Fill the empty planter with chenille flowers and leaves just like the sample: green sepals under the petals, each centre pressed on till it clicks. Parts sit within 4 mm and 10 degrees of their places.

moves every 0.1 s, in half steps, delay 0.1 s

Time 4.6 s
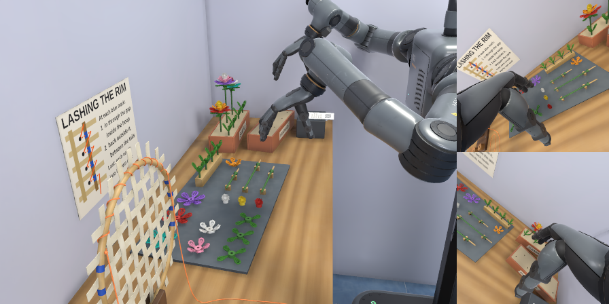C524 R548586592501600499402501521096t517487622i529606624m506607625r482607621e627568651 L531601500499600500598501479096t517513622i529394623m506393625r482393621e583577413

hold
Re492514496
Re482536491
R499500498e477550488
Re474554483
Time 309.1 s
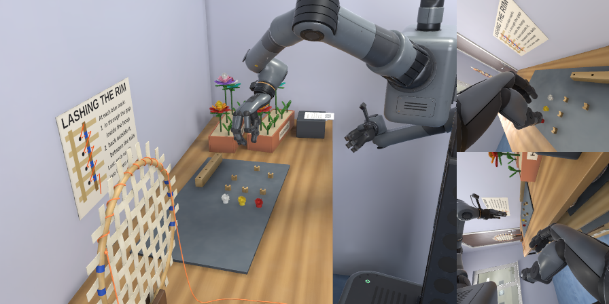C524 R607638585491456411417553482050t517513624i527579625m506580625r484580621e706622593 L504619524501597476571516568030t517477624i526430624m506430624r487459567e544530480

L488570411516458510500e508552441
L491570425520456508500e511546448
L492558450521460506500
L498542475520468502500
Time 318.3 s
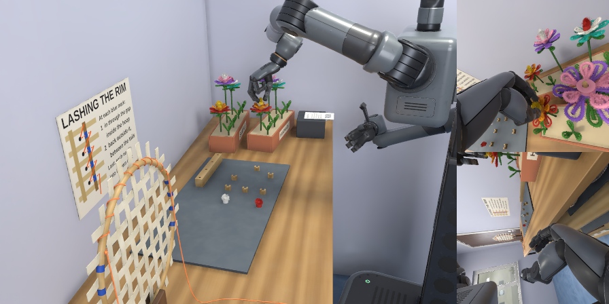C524 R607638585491456411417553482050t517513624i527579625m506580625r484580621e706622593 L521610612499600499599501512012t517468623i525438625m506440624r486458557e540531532

L500504506
L499504504
L499504503
L501504502t503486496i499510497
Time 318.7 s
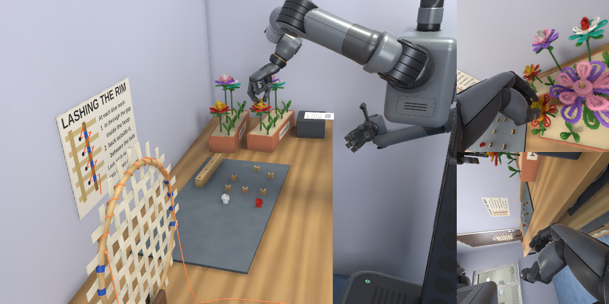C524 R607638585491456411417553482050t517513624i527579625m506580625r484580621e706622593 L521611613499600499599501512012t517468623i525438625m506440624r486458557e540532533

hold
hold
L500500500
hold
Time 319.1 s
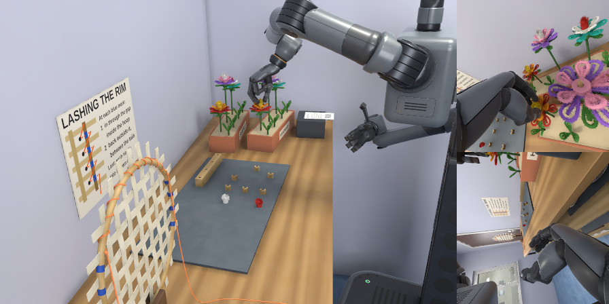C524 R607638585491456411417553482050t517513624i527579625m506580625r484580621e706622593 L521611614499600499599501512012t517468623i525438625m506440624r486458557e540532533

hold
hold
L500508500t502483494i499511496m500507497
L500514500t504474490i499516494m500511495
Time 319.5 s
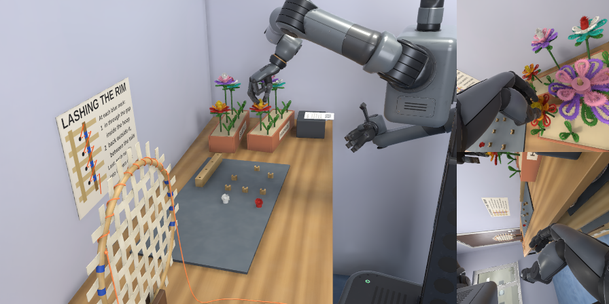C524 R607638585491456411417553482050t517513624i527579625m506580625r484580621e706622593 L521611614499600499599501512012t517468623i525438625m506440624r486458557e540533533

L501520497t504473489i499516493
L499524498t504472489i499517494m500512495
L499524498
Li499517494
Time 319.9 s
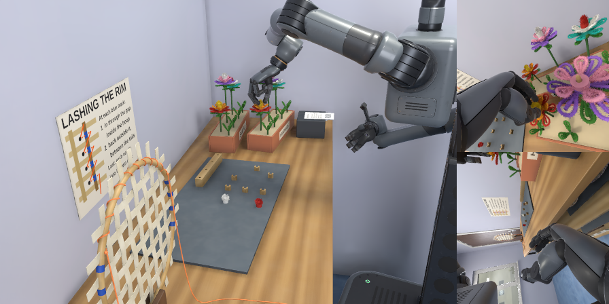C524 R607638585491456411417553482050t517513624i527579625m506580625r484580621e706622593 L521612614499600500599501512011t517468623i525439624m506441624r486458557e540533533

L497510499
L497500499
L500496500
L500494500
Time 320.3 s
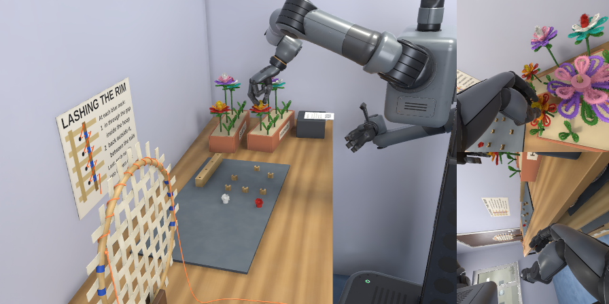C524 R607638585491456411417553482050t517513624i527579625m506580625r484580621e706622593 L521612614499600499599501512011t517468623i525439624m506441624r486458557e540533533

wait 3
L500500500t503475490i499515494m500510495
Lt502482494i499512496m500507497
Lt502486496i499510497m500504498
Lt501490497i499508497m500503498
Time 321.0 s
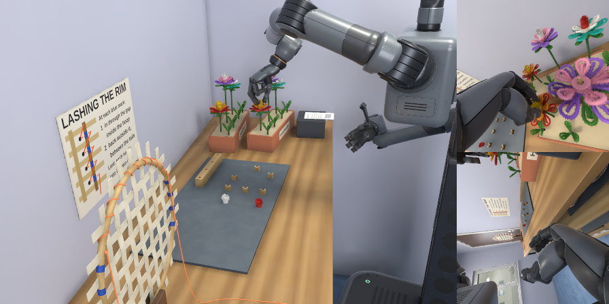C524 R607638585491456411417553482050t517513624i527579625m506580625r484580621e706622593 L521611613499600499599501512012t517468623i525439624m506441624r486458557e540533533

Lt501492498i500506498m500502499
Lt501493498i500505498m500501499
Lt501494499i500504499m500501500
Lr500500501
Lt501495499i500504499m500501500r500500502
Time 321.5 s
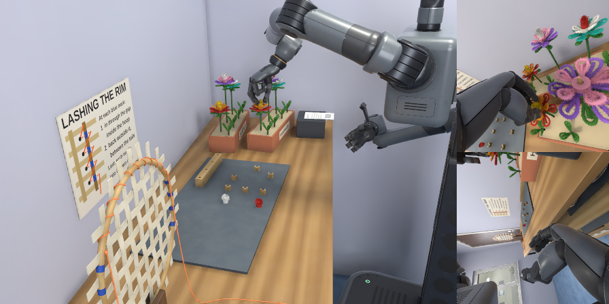C524 R607638585491456411417553482050t517513624i527579625m506580625r484580621e706622593 L521611613499600499599501512014t517469624i525438625m506440625r487458557e540533533

Li500503499r500501502
Lr500501502
L503502501t500496499r500501502
L506502500
Lr500500502
hold
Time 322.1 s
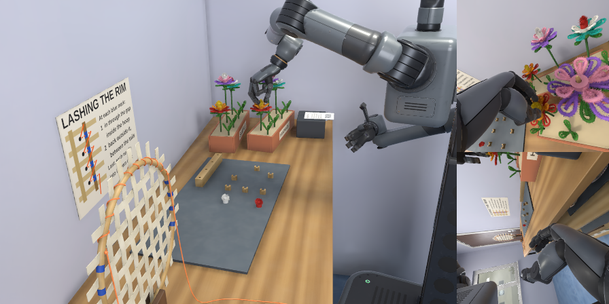C524 R607638585491456411417553482050t517513624i527579625m506580625r484580621e706622593 L522611614499600499599501512014t517469624i525438624m506440625r487459560e540532533

L496500499
L493500498
L492502496
L492502496
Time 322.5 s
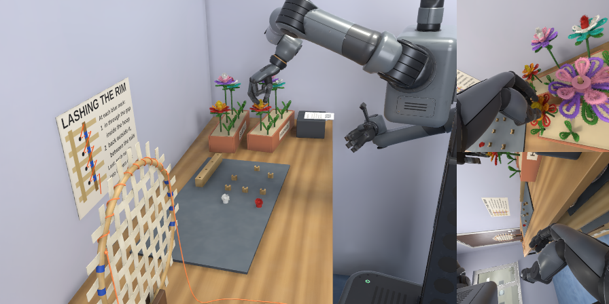C524 R607638585491456411417553482050t517513624i527579625m506580625r484580621e706622593 L520611613499600499599501512014t517469624i525438624m506440625r487459561e540533533

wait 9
Lt500498500i500501500m500501500
Lt501500500i500501500m500501500
Lt500501500i500499500m500499500
Lt500502500i500498500m500498500
Lt500502500i500497500m500497500
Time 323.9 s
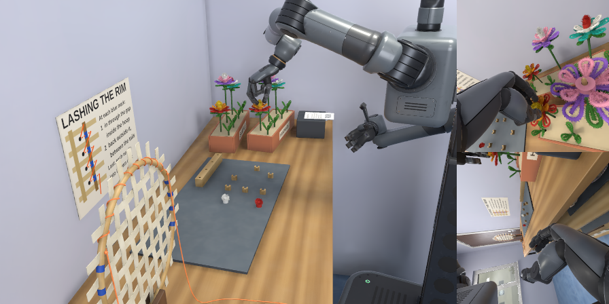C524 R607638585491456411417553482050t517513624i527579625m506580625r484580621e706622593 L520611613499600499599501512016t517471624i525437625m506439625r487459561e540533532

Lt500502500m500497500
hold
Li500501500
L500496500
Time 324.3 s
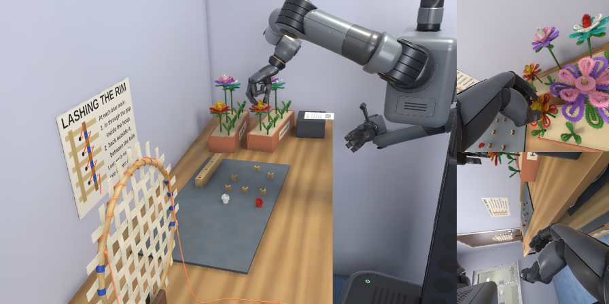C524 R607638585491456411417553482050t517513624i527579625m506580625r484580621e706622593 L520612613499600499599501512021t517473624i525434625m506436625r487459561e540533532

L500494500
L500490500m500499500r500501502
L500486500t500499500r500501503
L500478500i500499500r500501504
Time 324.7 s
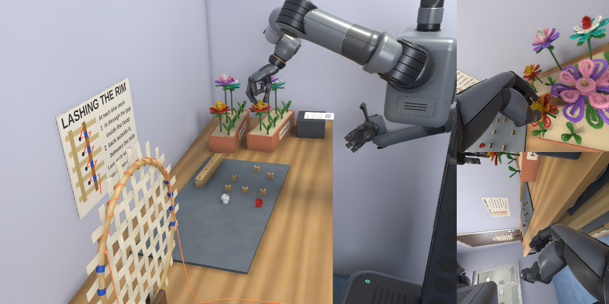C524 R607638585491456411417553482050t517513624i527579625m506580625r484580621e706622593 L520610613499600499599501511020t517473624i525436625m506436625r487459562e540532532

L500472500r500500503
L500476500r500500502
L500488500
L500496500r500500501
